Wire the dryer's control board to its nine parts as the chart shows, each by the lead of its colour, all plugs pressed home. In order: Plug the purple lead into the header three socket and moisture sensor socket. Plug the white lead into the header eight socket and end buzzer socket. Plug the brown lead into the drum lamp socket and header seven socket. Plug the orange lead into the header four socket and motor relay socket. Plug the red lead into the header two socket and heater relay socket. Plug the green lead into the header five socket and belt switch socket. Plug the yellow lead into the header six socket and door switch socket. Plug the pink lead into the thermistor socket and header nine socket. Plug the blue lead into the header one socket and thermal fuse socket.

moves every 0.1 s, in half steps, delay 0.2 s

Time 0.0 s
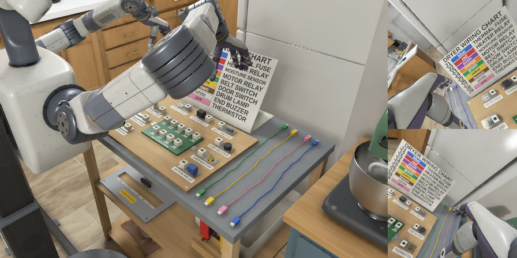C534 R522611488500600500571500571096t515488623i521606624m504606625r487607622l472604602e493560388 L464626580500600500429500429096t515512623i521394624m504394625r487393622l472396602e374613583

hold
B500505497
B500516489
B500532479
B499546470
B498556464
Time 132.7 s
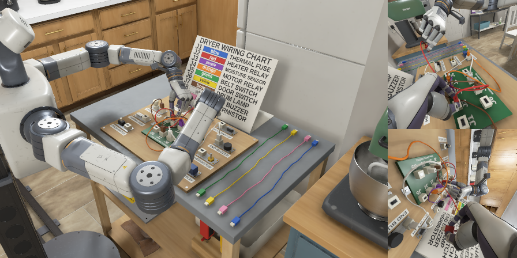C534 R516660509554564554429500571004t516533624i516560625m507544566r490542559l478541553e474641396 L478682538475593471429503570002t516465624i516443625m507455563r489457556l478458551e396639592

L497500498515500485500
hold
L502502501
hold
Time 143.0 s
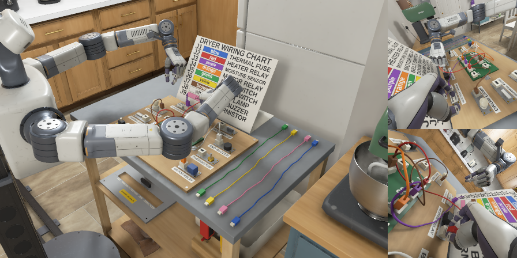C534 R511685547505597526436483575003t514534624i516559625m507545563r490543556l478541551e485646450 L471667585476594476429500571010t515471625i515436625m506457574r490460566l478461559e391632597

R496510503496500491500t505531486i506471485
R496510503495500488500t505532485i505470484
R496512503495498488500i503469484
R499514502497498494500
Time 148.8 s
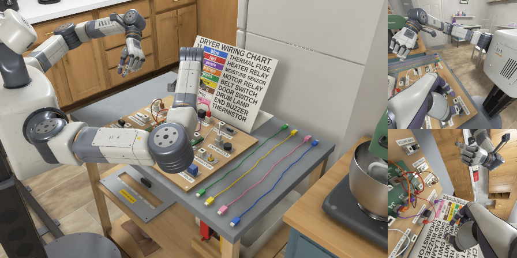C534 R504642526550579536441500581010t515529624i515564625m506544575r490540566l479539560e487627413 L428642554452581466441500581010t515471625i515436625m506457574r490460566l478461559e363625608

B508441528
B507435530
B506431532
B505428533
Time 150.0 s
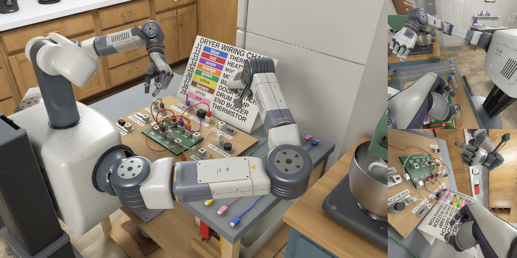C534 R542643505539579547423500564010t515529624i515564625m506544575r490540566l479539560e552627392 L461642514462581455423499564010t515471625i515436625m506457574r490460566l478461559e384625551

B497474512
B497485507
hold
hold
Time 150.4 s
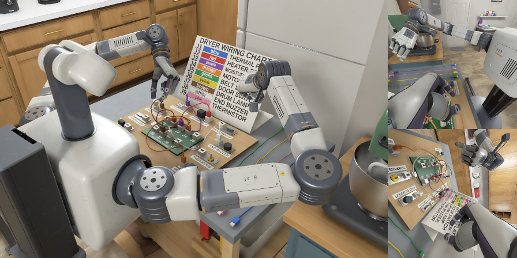C534 R548643501537579549420500560010t515529624i515564625m506544575r490540566l479539560e564627388 L468642505464581454420499560010t515471625i515436625m506457574r490460566l478461559e388625538

hold
hold
hold
hold
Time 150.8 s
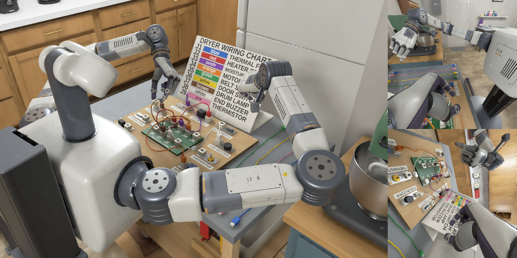C534 R548643501537579549420500560010t515529624i515564625m506544575r490540566l479539560e565627388 L467642505464581453420500560010t515471625i515436625m506457574r490460566l478461559e389625537

hold
hold
R503510503 L506504492
R506522503501502499500 L515510475
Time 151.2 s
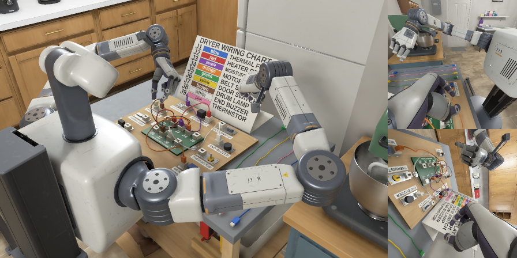C534 R548643500537579549420500560010t515529624i515564625m506544575r490540566l479539560e565627388 L468642505464581453420499560010t515471625i515436625m506457574r490460566l478461559e389625537

R514542506504502496500 L529522455499502501500
R518558511506502495500 L541530435497504503500
R525576515507504493500 L552538420497506503500e555508498
R530584521510504493500 L558540412497506503500e564508496
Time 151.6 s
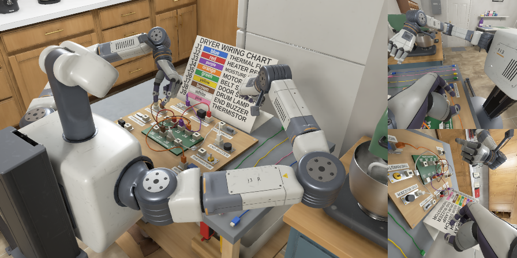C534 R549646501538578550420500560010t515529624i515564625m506544575r490540566l479539560e565629387 L470644501464581453420500560010t515471625i515436625m506457574r490460566l478461559e391626537

R537582529510506493500 L558542409496506501500e567510493
R544572536509506492500 L558542409496504501500e574514489
R549562547509506492500 L559544408496504501500e576514485
R557552556510504491500 L558544409497504500500
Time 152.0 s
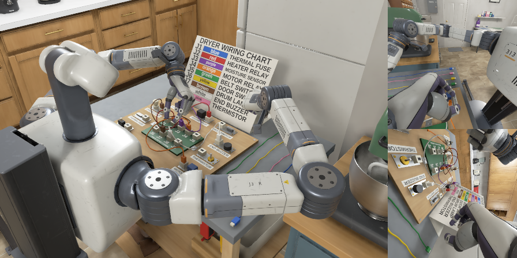C534 R555661505542573553422500563010t515529624i515564625m506544575r490540566l479539560e565635386 L481652484460579453423499564010t515471625i515436625m506457574r490460566l478461559e403628536

R561546561510504491500e497520544 L556546413497504500500
R562542562510504491500 L552550420499502501500
R561542564509506492500 L544560430499502501500
R561544564509506492500 L537570442
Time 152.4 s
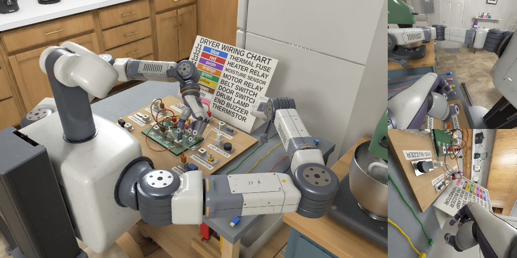C534 R566672515548568556424500565010t515529624i515564625m506544575r490540566l479539560e565640393 L492660467458577453425500566010t515471625i515436625m506457574r490460566l478461559e418631533

R560544559509504495500 L530576456e539536483
R554546553506502495500 L526580463
R546542545504502496500 L521578467
R535536538 L518570470e523538484
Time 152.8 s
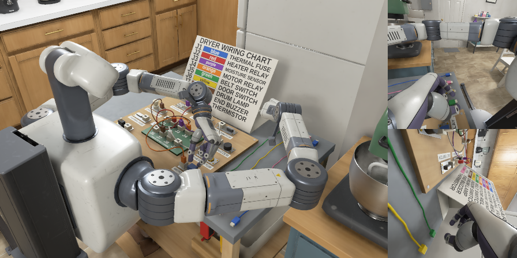C534 R578680527553562558426500568010t515529624i515564625m506544575r490540566l479539560e563646404 L499673455457577453426500567010t515471625i515436625m506457574r490460566l478461559e429638529

R524528527 L515552478e522524485
R515518516 L511534485e513512491
R507510505 L505516493
hold
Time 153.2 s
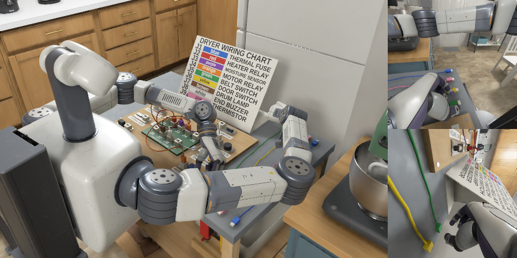C534 R586688535554560558427500568010t515529624i515564625m506544575r490540566l479539560e559652413 L503687449457577453426500567010t515471625i515436625m506457574r490460566l478461559e434645525

hold
hold
L500500500
R500502500 L500504500
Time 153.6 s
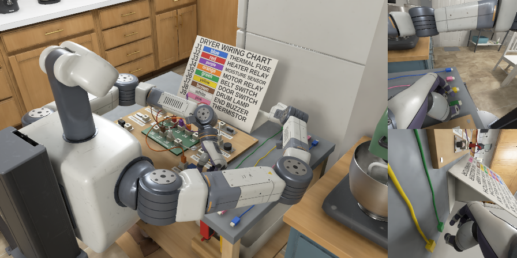C534 R587689536555560558427500568010t515529624i515564625m506544575r490540566l479539560e559653414 L504689448457577453426500567010t515471625i515436625m506457574r490460566l478461559e435645525

R500508500 L500508500499500501500
R500514500 L500514500
R500520500501500499500 L500520500499502501500
R500522500 L500524500499502501500
R500522500 L500522500
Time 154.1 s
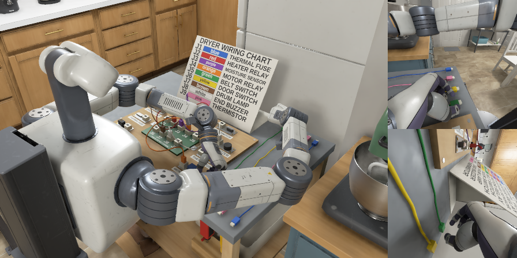C534 R587690536555560558427500568010t515529624i515564625m506544575r490540566l479539560e559654414 L504690448457576452426500567010t515471625i515436625m506457574r490460566l478461559e435646525

R501514501 L500516500
R500510500 L500510500
R500506500 L500506500
hold
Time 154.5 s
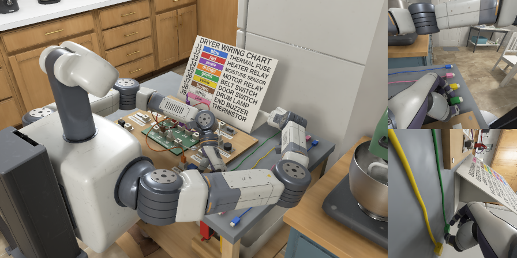C534 R587694536555559559427500568010t515529624i515564625m506544575r490540566l479539560e558656414 L504694448456576452426500568010t515471625i515436625m506457574r490460566l478461559e436650524

hold
hold
Rt500504500i500497500 Lt499494500i500505500
hold
Rt500504500i500497500 Li500505500
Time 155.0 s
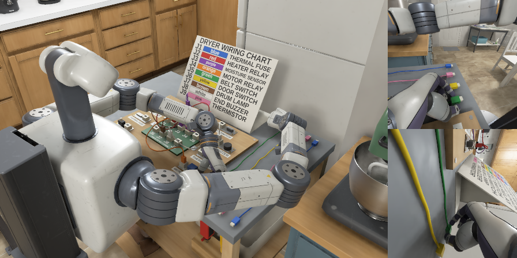C534 R587695536555559559427500568010t515529624i515564625m506544575r490540566l479539560e558657415 L504695448456576452426500568010t516471625i515436625m506457574r490460566l478461559e436650524

Rt500504500i500496500 Lt499498499i500502499
Rt500504500 Lt500493498i501506498m500500499
Rt500502499i500498499 Lt500489496i502511496m500500497r500500497l501499498
Rt500506498i501494498m500500498r500500499l500501498 Li501509497
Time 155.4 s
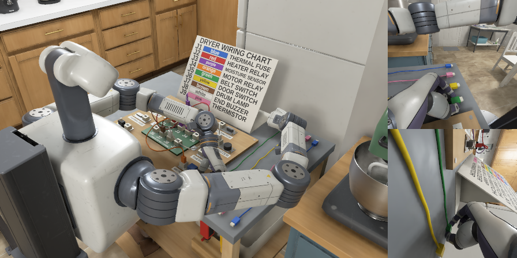C534 R587695536555559559427500568005t515533624i515561625m506544575r490540566l479539560e558657415 L504695448456576452426500568005t516468625i515439626m506456574r490460566l478461559e436650524

Rt501511496i502489496m500500497r500500497l500500497 Lt500494498i501505498m500500497r500500497l501499497
Rt501512496l501500497 Li501505499m500500497r500500497
Ri502489496m500500497r500500497l501500497 Lm500500497l500500498
Rm500500497r500500497 Lm500500497r500499497l500500498
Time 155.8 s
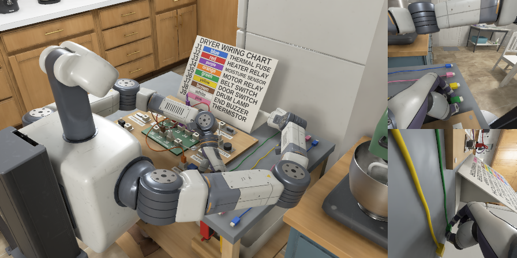C534 R587695536555559559427500568003t515534624i516560625m506544573r490540564l479539558e558657414 L504695448456576452426500568004t516467624i516440625m506456571r490460563l479460557e436650524

Rm500500497l500500498
Rm500500497r500500497l500500498 Lm500500497l500499498
hold
Rm500500497r499501497l500501498
L500498500
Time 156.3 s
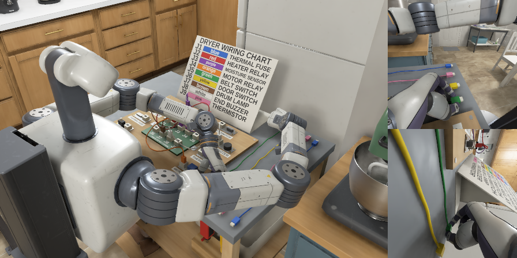C534 R587695536555559559427500568003t515534624i516560625m506544568r491540560l479539554e558657414 L504695448456576452426500568004t516467624i516440626m506456567r490459559l478459554e436650524

R499490499m500500497l500501498 L501486501
R496476496 L503472503
R491454490499500501500m500500497r500501499l500501499e513464485 L501448513502500496500e491464508
R482438484495500507500 L495428521506500492500
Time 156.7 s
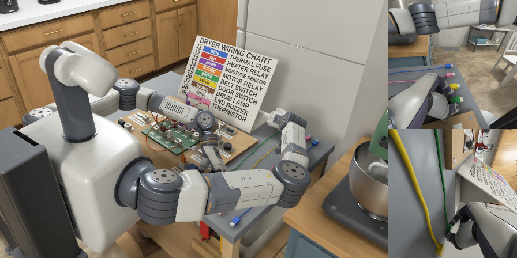C534 R587694536555559559427500568003t515534624i516560625m507545565r490541557l479541552e558657414 L504693448456576452426500568004t516467624i516440626m506456566r490459559l478459553e436650524

R469428475488502514500 L484412536513500485500
R455430465481502520500m500501499r500502499 L471410545521500481500
R445434458473500524500 L462410556527500476500t500493498i501508497r500499499e439414528
R441440453470500527500 L456414559530502473500t500492498i501509497m500500499l500500499e425414528
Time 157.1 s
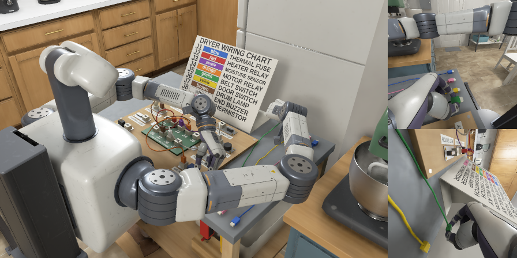C534 R582683532552565555427499569003t515534624i516560625m507545563r490541557l478541551e561649411 L503680453461581457426501568004t516467624i516440626m506456566r490459559l478459553e433641527

R440442452468500530500 L455416563530502473500t501491498i501510497m500499498r500499498e418420523
R437444452467500533500 L455424566530502473500t501489497i501511497l500499498
R438444453469500531500 L459442573530500473500t501488496i502512496m500499498r500499498
R438446453469500531500e497456500 L462462583531502472500t501487496
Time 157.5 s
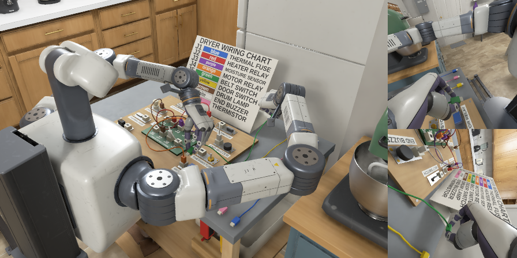C534 R571671522539583541428500569003t515534624i516560625m507545562r490543556l478541551e562639408 L495663466477594474427501568004t516467624i516440625m506455565r490458558l478459552e419625532

R438446456468500530500 L465482592530502473500e412486513
R435450459466500531500 L467496600530502473500e410498512
R429460470467500533500 L468504605531500472500e410506509
R424476482467500533500 L468508605531500472500e411518506
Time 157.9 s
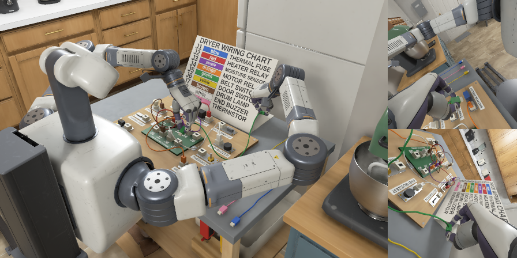C534 R558661512521595522428500569003t515534624i516560625m507545562r490543556l478541551e562630408 L488657483496600493427501569004t516466624i516441625m506455563r490457556l478458551e402619535

R419492501469500531500 L468506605531502472500t501489497i501510497e412522502
R413506515468500530500 L470506606530502473500t501491497i501509497e414522498
R408514521468500530500 L470508606528502472500t501495499i501505499
R408516521469502531500t502511497 L470508603530500470500i501505498m500501501r500500501l501501501
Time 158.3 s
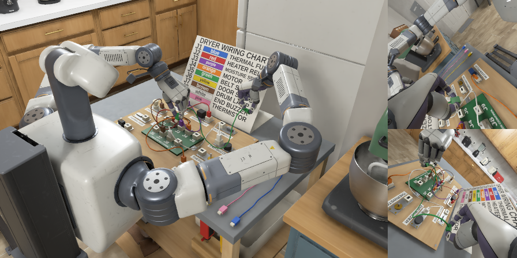C534 R542657509500600502428499570003t515534624i516560625m507545562r490543556l478541551e560626413 L483658504515598514428501569004t516466624i516440625m506455563r490457556l478458551e384621536

R408516521469502531500 L468510605531500472500m500501502
R408516521469500531500 L468508605531500472500r500501502l501501502
R410514523470500530500 L468510605531500472500
R411518522470500530500 L470510606531500472500e433528477
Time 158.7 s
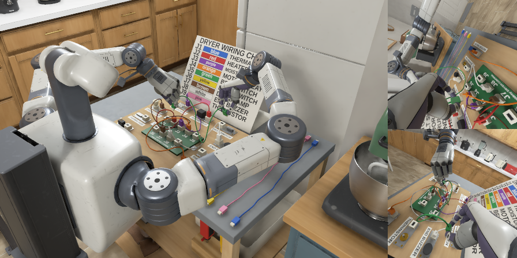C534 R523660512480596480429500570004t516534624i516560625m507545562r490543556l478541551e555628426 L478659525533589532429501570004t516467625i516440625m506456564r490457557l479459552e368627534

R417526519472502528500 L472510599530500473500e442526478
R430536515475502523500 L475506588525502477500e456522481
R450552511482500516500 L480506567519500482500
R470564506490500509500e488534514 L488504543513500488500
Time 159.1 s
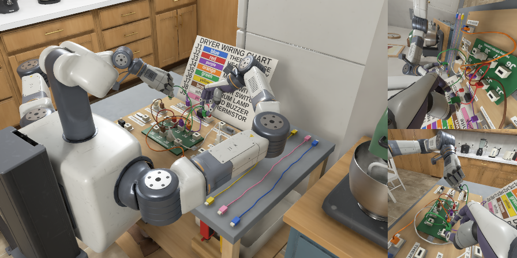C534 R506664516462585463429500571004t516534624i516560625m507545562r490543556l478541551e548634437 L473660546549573548429501570004t516467625i516440625m506456565r490458558l479459553e355633530

R489566502 L496502520507500493500
R497556500
R500540500
R500524500 L500500500
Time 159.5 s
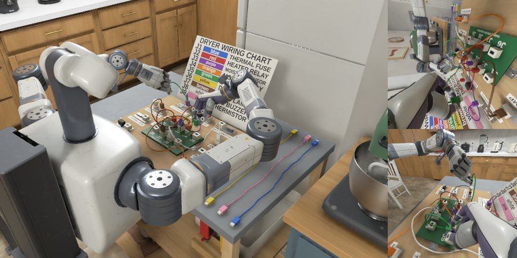C534 R500675517457580457429500571004t516534624i516560625m507545562r490543556l478541551e545640441 L471661554554565554429500571004t516467625i516440625m506456565r490458558l479459553e351637528

hold
hold
hold
R500504500501500501500
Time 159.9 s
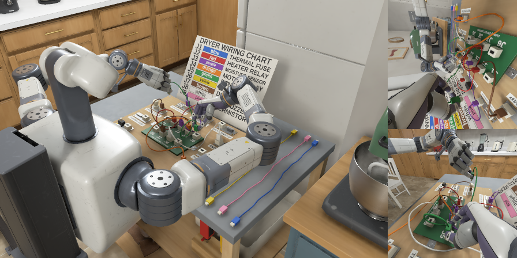C534 R500680517457580457429500571004t516534624i516560625m507545562r490543556l478541551e545644441 L471661554554565554429500571004t516467625i516440625m506456565r490458558l479459553e351637528

R501508499
R501510499501500501500
R501508499
R500508500
R499506499503500500500
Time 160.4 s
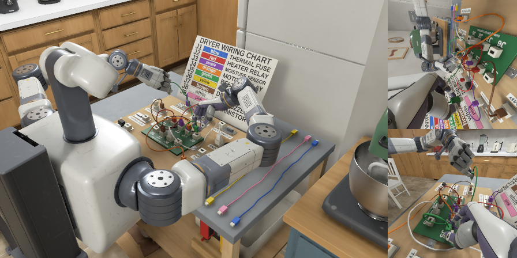C534 R501681516457580458429499571004t516534624i516560625m507545562r490543556l478541551e545645440 L471661554554565554429500571004t516467625i516440625m506456565r490458558l479459553e351637528

R499504499510500493500
R499502496519500485500
R499500496524500478500
R496498496524500478500e523474471
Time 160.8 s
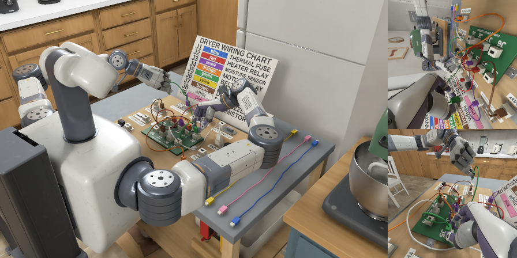C534 R500682516459583461429498571004t516534624i516560625m507545562r490543556l478541551e546645439 L471661554554565554429500571004t516467625i516440625m506456565r490458558l479459553e351637528

R497498497524500478500
R497498497524500478500
R497500497525500477500
R497500497522500480500
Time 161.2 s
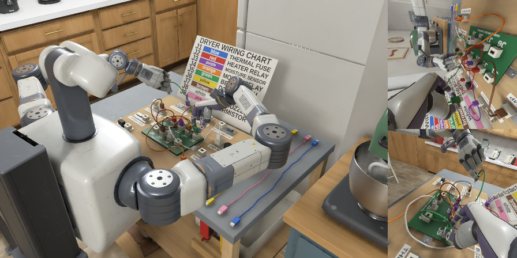C534 R500682516472593475429497570004t517534624i516560625m507545562r490543556l478541551e550641434 L471661554554565554429500571004t516467625i516440625m506456565r490458558l479459553e351636528

R499500499515500487500
hold
hold
hold
